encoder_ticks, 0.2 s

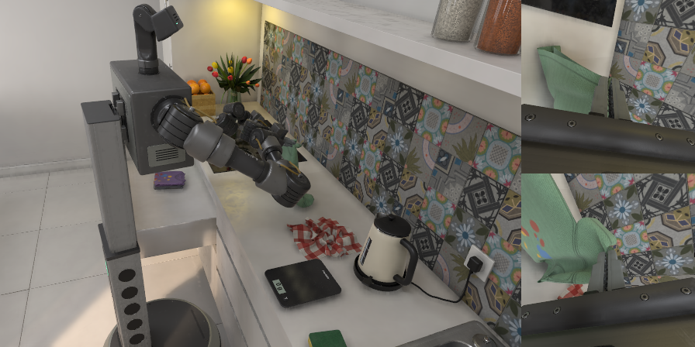R joints 56 25 -73 125 -18 -94 12, 571 -76 666, 91 7 -41, 42 -17 89, 2. L joints 21 6 -27 116 54 -81 56, 610 204 587, 78 -4 -62, 62 -11 78, 4. Torso joints 944. Base. Camera -219 -1240 1323, 43 75 -50, 88 -46 6
2680,2331,1222,3466,1845,975,2185,2,2289,2114,1739,3364,2668,1121,2680,4,944,0,0,2048

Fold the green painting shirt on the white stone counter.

2693,2333,1160,3486,1841,948,2242,0,2244,2119,1740,3390,2670,1136,2675,6,943,0,0,2048
